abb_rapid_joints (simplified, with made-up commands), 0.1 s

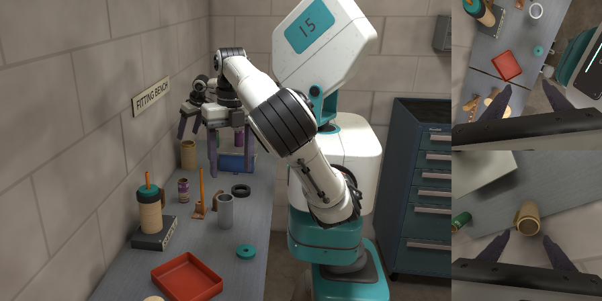R joints 107 60 -105 59 -93 76 -151, 595 -575 168, 31 -18 -93, 50 86 1, 85. L joints 155 37 -108 111 -35 95 8, 287 140 353, 0 0 -100, -87 -50 0, 78. Torso joints 354. Base. Camera 161 956 748, 15 -91 -39, -99 -16 -1
T_ROB_R: MoveAbsJ [107.2,59.9,-104.7,58.7,-92.7,75.9,-150.9], v10, fine, tool0;
T_ROB_R: g_MoveTo 85.5;
T_ROB_L: MoveAbsJ [154.8,37.0,-108.4,111.4,-35.3,95.0,8.3], v10, fine, tool0;
T_ROB_L: g_MoveTo 78.3;
Set_torso [354.2];
Set_base [0.0,0.0,0.0];

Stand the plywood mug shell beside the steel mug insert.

T_ROB_R: MoveAbsJ [105.4,60.8,-104.9,60.8,-93.1,74.0,-149.3], v100, fine, tool0;
T_ROB_L: MoveAbsJ [154.8,37.0,-108.4,111.4,-35.3,95.1,8.3], v10, fine, tool0;
Set_base [-0.2,0.0,0.0];
